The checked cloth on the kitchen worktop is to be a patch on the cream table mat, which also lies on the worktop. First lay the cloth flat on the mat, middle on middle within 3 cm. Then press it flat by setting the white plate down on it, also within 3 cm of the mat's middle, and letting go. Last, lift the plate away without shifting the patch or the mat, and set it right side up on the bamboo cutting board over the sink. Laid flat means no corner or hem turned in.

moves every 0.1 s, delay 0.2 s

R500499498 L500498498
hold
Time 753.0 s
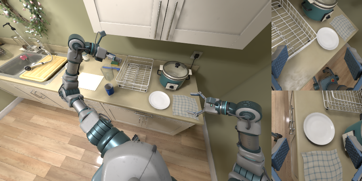C554 R575617313439561551531459586096e623638229 L469586374577558526550470419096e391619333 E538554

Le503502503
Le506505506
hold
Le506505506
Le511508510
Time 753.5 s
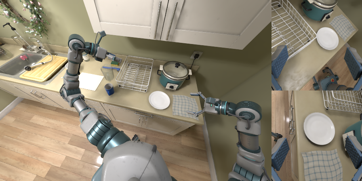C554 R575617313439561550531460586096e623638229 L469586374577558526550469419096e393621334 E538554

R500498499500500500460 L500498498500500500460e511508510
R503501499500501500460 L508503496501499501460e507508506
R507506498499504501460 L519511493501499501460e506508504
R511510498498506502460 L530518490501499502460
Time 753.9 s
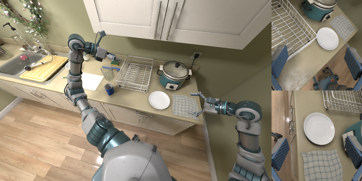C554 R575617313439561550531460586094e623638230 L469586374577558526550469419095e396623337 E538554

R513513498498508503473 L537524487501498503469
R515516498497509503500 L540526486502497503500
R517517499497509502500 L541526486502497502500
R517517499497509502500 L540526486501498502500
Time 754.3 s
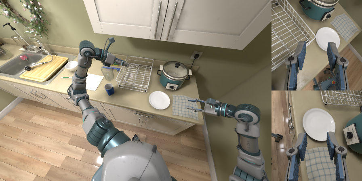C554 R579622313442561554539463584034e624641225 L481594371575560529553472420034e398626338 E538554

R515516499497509503500 L536525486501498502500e502488504
R515515499497509503500 L535524486501498502500e524511520
R516517500497510502500 L539525486502498502500
R517517500497510502500 L541527485502498503500
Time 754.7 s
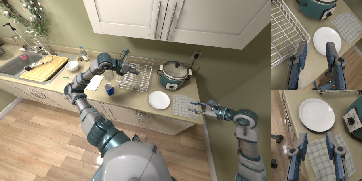C554 R586629314447561559552469580034e624644219 L498606366571562533557477422034e397620338 E538554

R517518499497510503500 L541527483502498503500e544518524
R517517499497510503500 L540526482502497503500
R517517498497510502500 L539527481502497503500
R516518499497510503500 L539527481501498503500
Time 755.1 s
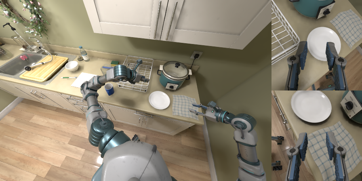C554 R593638314454562563565475572034e624647213 L515619359567564537561481423034e415629350 E538554

R517518499497510503500 L539527482501498503500
R517518499497510503500 L538528482502497503500
R516517499496510502500 L538527481502497503500
R516517499496511502500 L537527480502498503500
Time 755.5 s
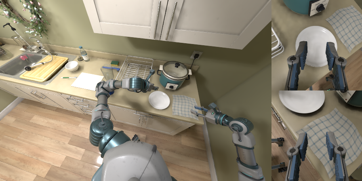C554 R600646315461564566576482563034e623650208 L533632352562567541565485425034e437638356 E538554

R517517499497511503500 L537528480502498503500
R516518499497510503500 L537528480502497502500e541503497
R516517500497510502500 L536528480501497502500e536489500
R516518500497510502500 L535528481501498503500e537487498
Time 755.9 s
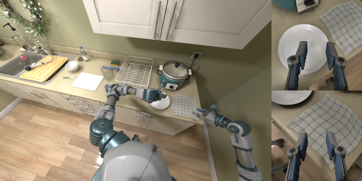C554 R608655315468566568586489550034e622652204 L550644344557568545568491428034e459645355 E538554

R515518500497510503500 L535528480501498503500e539486496
R514516500497509503500 L535528480501498503500e540481495
R514515500497509502500 L534527480501498503500e541483491
R512513500497508501500 L531525481501498502500e539485488
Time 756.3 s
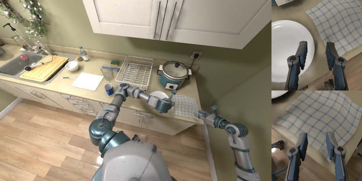C554 R615663315476568569593495537034e621654202 L566657334552570549572495430034e476640354 E538554

R509509500498506501500 L524520485501498501500e531491488
R505505500499504501500 L516513490500499501500e520499490
R500502500499502500500 L506505496
R498499500
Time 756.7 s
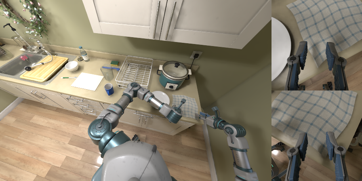C554 R621670315481570569596500526034e620655202 L580669326548570553574500433034e492633349 E538554

hold
hold
hold
hold
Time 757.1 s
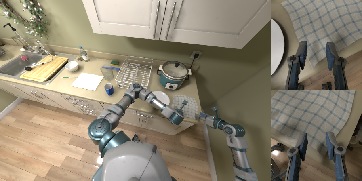C554 R622671315483571569597500525034e620655202 L582671325547571553574500433034e494634348 E538554

R498497499 L498498499
R497496499 L497497499
hold
hold
L499499500
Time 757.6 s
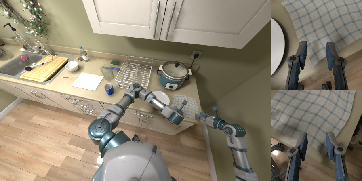C554 R621670315482571569597500525034e620655202 L581670325547571553574500433034e494634348 E538554

R499499500
R500507502500499500500 L500508501500499500500
R501519505500498500500 L501520502500497500500
R502524506500497500500 L502525503500497500500
R502521505500497500500 L502523502500498500500
R501515503 L501517501500498500500e503506496
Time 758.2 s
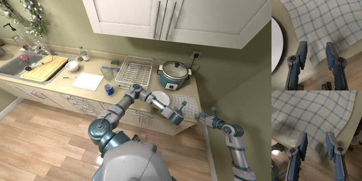C554 R622675316481571568597500526034e619656203 L582675326546571554576500435034e495636347 E538554

R499510501 L499511500e503499499
R498508500 L498508499e502496500
R498508499 L498508500e502496500
R499505500 L499504501e501497500
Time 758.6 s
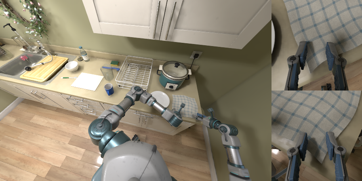C554 R623682318479571568596500529034e618659204 L583683326544571555578500437034e496639345 E538554

L498501500
hold
hold
L499501500
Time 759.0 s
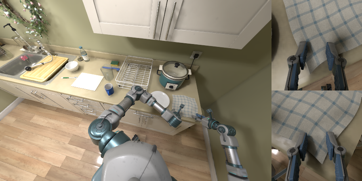C554 R623685318480570568596500529034e617660204 L583686326544571555577500437034e496638346 E538554

L499502500
hold
L499502500500500500500
hold
hold
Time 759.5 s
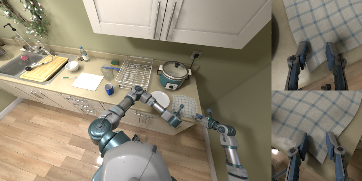C554 R623685318480570568596500529034e617660204 L584686326545571555577500437034e497638346 E538554

R499500500500500500490 L498501501500500501490
R499500500500500500490 L498501501500500501490
R499500500500500500490 L498501500500500501490
R499500500499500499490 L498501500500500501490
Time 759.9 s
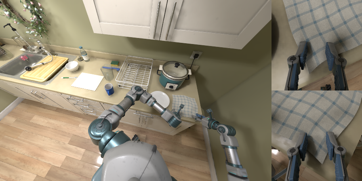C554 R623685318479570568596500529034e617660204 L584686326545570555577500437031e496638346 E538554

R500500499499500499490 L498501501500500501490
R500500499500500499490 L498501501500500501492
R500500500500500500492 L498501501500500500493
R500500500499500500493
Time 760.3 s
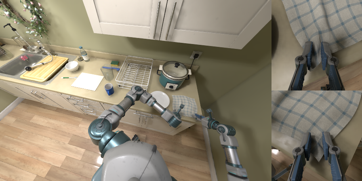C554 R623685318479570568596500529015e617660204 L584686326545570555577500437015e497638346 E538554

L497501501500500501495
R499500500500500499495
L498500500
hold
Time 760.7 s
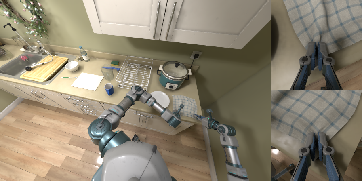C554 R623685318479570568596501529005e617660204 L584687326545570555577500436002e496638346 E538554

hold
hold
R499490500500500500534
R498482500
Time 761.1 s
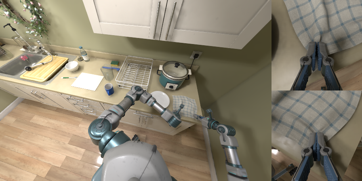C554 R623686318479570568596500529000e617660204 L584687326545570555577500436002e496638346 E538554

R494486501500501500500
R491496501
R493503501
R496507500
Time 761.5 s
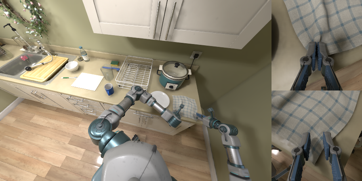C554 R622681318480570568596500528033e618659204 L583687326545570555577500436002e496638346 E538554

R498509500
R499508500
R499504500
hold
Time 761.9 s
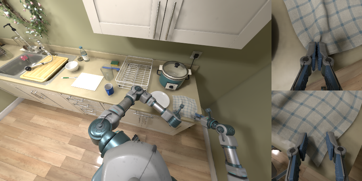C554 R621684319480570568596500528034e617660204 L583686326545570555577500436002e496638346 E538554

hold
R499501500499500499490
R499502500499500499490
R499502499500500500490
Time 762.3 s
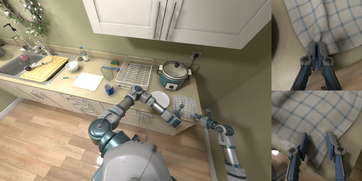C554 R621685319480570568596500528034e617661204 L583687326545570555577500436002e496638346 E538554

R499503499500501500490
R500503499499501500490
R500502499499500499490
R501502500499500499492
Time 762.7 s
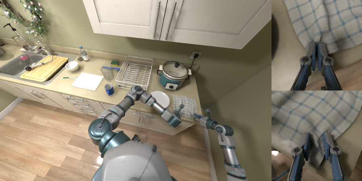C554 R621685319480570569596500528019e617661204 L584687326545570555577500436002e496638346 E538554

R501502500499500499493
R502502499
hold
hold
R501489501 L498488503
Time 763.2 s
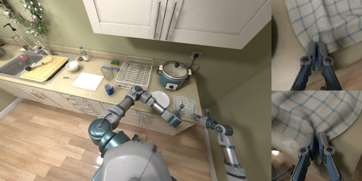C554 R620685319479570568596501528007e617661204 L584686326546570555577500436002e497638346 E538554

R501476503 L499474506
R498466505 L498465507
R495462504500501499500 L496462507500501500500
R492456504500504499500 L493457508500504500500
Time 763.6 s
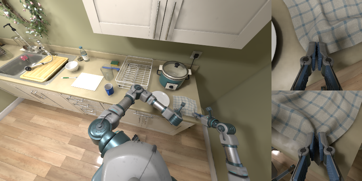C554 R620679320480570568596501528007e617659205 L584680328545571555577500436002e496636346 E538554

R489450503499506499500 L490452509499506501500e485472513
R487448503499507500500 L487449510499507501500e482470513
R485448503499507500500 L486449510500507501500e480471512
R484448502499507499500 L486450511500507501500
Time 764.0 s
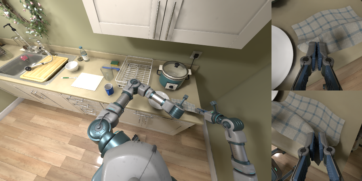C554 R616660321484571569598500522007e621653210 L581660331549571551572500431002e491626351 E538554

R484448503500508499500 L487450513499507501500
R482449503500510500500 L487451514499508501500
R481449504499511500500 L486451516500510501500
R481449505499511500500 L486451517500511500500
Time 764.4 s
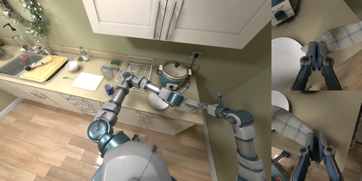C554 R610638323492572569599500511007e623644218 L576639337553572544564500423002e482613356 E538554

R480450506500511499500 L485452518500511500500
R480451506500511499500 L486453518500511501500
R481453505499511500500 L487454517499510501500
R484461503499509500500 L489462514499508500500
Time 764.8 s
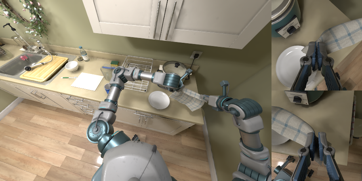C554 R601617325504572569600500494007e623632231 L571618344559572535550500413002e471605358 E538554

R488471502500506500500 L491472510500506500500
R494484501500503500500e497486507 L495485505501503500500
R499495499 L499495501
hold
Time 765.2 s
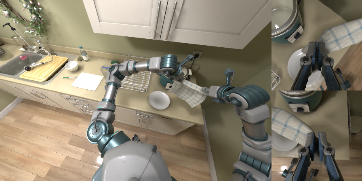C554 R596602327512573567598501482007e621619242 L567603349563573527540500408002e466599358 E538554

hold
hold
L499500500
hold
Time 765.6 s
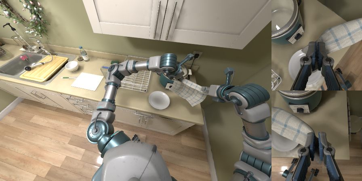C554 R595602327512573567598501481007e620617242 L567603349563573527539500408002e465599358 E538554

hold
hold
hold
hold
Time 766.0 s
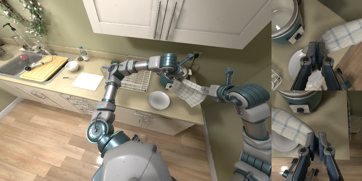C554 R595602327512573567598501481007e620617242 L567603350563573527539500408002e465599358 E538554

hold
hold
hold
hold
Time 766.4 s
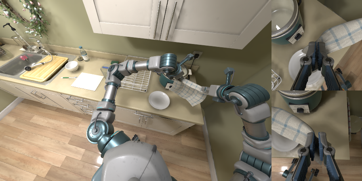C554 R595602327512573567598501481007e620617242 L567603350563573527539500408002e465599358 E538554

hold
hold
hold
hold
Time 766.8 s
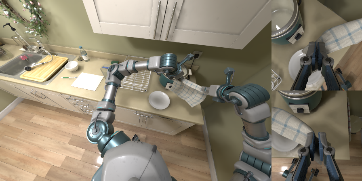C554 R595602327512573567598501481007e620617242 L567603350563573527539500408002e465599358 E538554

hold
hold
B500501500
B498506502
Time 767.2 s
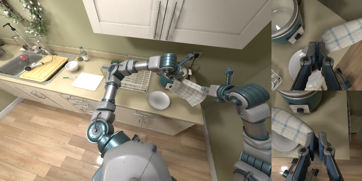C554 R595602327512573567598501481007e620617242 L567603350563573527539500408002e465599358 E538554

B495516506
R496499500500500499500 B491527511
B487537514
B484546517
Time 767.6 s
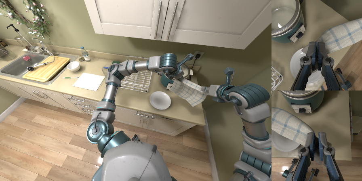C554 R594602328512573567598501481007e618617243 L566603350562573527539501408002e463599360 E538554

B482553520
R495499502 B481557522
B479559524
B478559524
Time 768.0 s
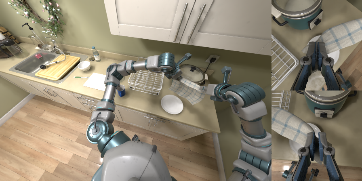C554 R593602329512573567598500481007e620616243 L564603351563573527540500408002e465599359 E538554

B479559524
B480557523
B481553521
B483547519
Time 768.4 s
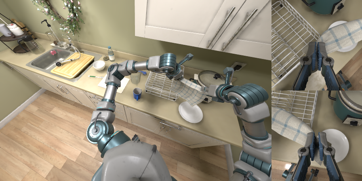C554 R595602327513573567598500481007e624617240 L567603350563573527539500408002e469599357 E538554

B486540516
B490531513
B493521509
B496510504
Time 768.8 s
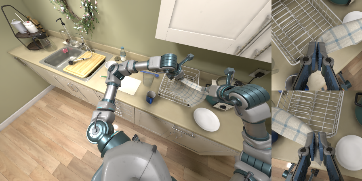C554 R596602326513573567598500481007e625617239 L568603349564572527539499408002e470599356 E538554

B499506502
B499511504
B498522508
B497534512
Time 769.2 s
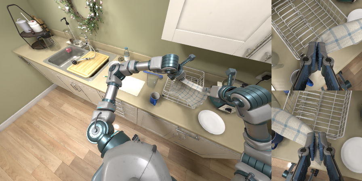C554 R597602326513573567598500481007e623617239 L569603348563573527539500408002e469598357 E538554

B495545516
B494554519
B493559521
B492561523
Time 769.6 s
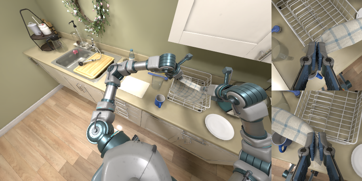C553 R593603329512573568598501482007e618617244 L564603351562573528539501408002e463599360 E538554

B492562524
B492562524
B492560524
B492557523
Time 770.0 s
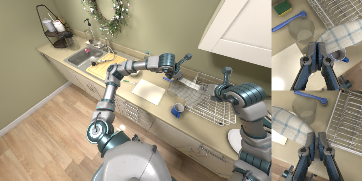C554 R594602328513573567598500482006e623616240 L566603350563573527539500408002e468599356 E538554

B493553521
B494547518
B496538514
B497528510
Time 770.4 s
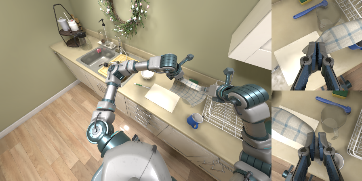C554 R595602327513573567598500481006e624617239 L567603349563573527540500408002e469599356 E538554

B498517507
hold
hold
hold
